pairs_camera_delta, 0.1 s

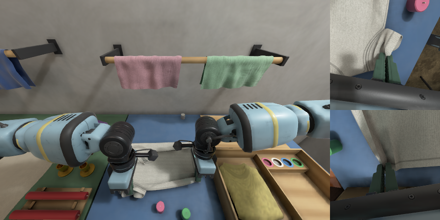R 123 251 415, -1 91 42, 1 -42 91, 5. L -118 264 367, 0 91 41, 0 41 -91, 3. Base. Head 0 38. Camera 481, 0 -79 -61

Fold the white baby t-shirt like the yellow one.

R: position x=+0 y=-7 z=+2 rotation rx=-4.5 ry=+0.0 rz=+0.0 grip=+1 | L: position x=+0 y=-24 z=+10 rotation rx=-5.0 ry=+0.0 rz=+0.0 grip=-3 | head pan=+0.0 tilt=+0.1
